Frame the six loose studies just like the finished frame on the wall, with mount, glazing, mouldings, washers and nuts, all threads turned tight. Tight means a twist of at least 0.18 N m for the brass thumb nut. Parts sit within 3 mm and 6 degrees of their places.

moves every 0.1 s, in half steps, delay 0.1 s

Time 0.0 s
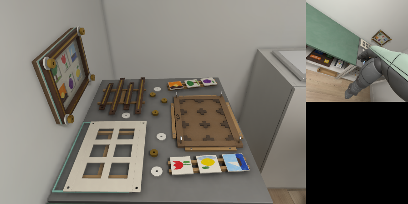C535 R617560286500600500403500526115t519487648i527625649m505626650r484626645e695565319

hold
Rm500498500
Ri497500500m500477498r500488501
Ri495500500m501448482r500451492
Ri493500499m502437455r502431465
Rm502456451r503443438
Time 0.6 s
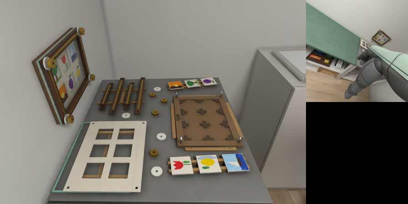C535 R617560286500600500403500526105t519487648i524625649m505596645r484604646e695565319

Rm502482466r504475447
Rm501496487
Rm500499493r500500492
Rm500500495
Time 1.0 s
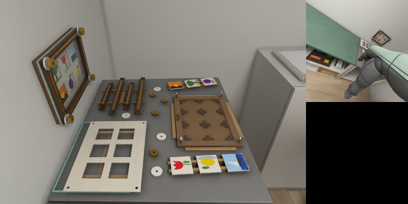C535 R617560286500600500403500526081t520487647i520621650m508553596r487548584e695565319

R500494500m500500496
R500482500e500482500
R500464500e500464500
R500452500e498456499
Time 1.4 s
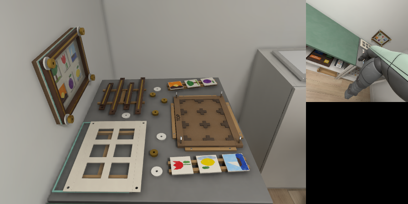C535 R617558286500600500403500526081t520487647i520621650m508553590r487548580e695563319

R502450501e497456498
R500454500e498458499
R500460500e500460500
R500466500e503462502
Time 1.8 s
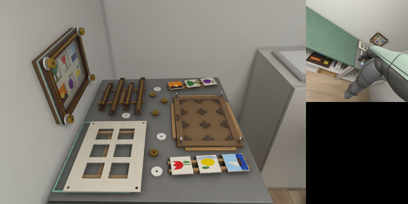C535 R617549286500600500403500526081t520487647i520621650m508553590r487548580e694553318

R500476500e508468506
hold
hold
hold
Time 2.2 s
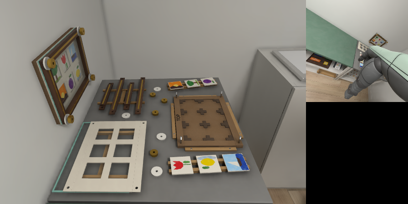C535 R617542286500600500403500526081t520487647i520621650m508553590r487548580e695546319

hold
hold
B501500502
B504500512
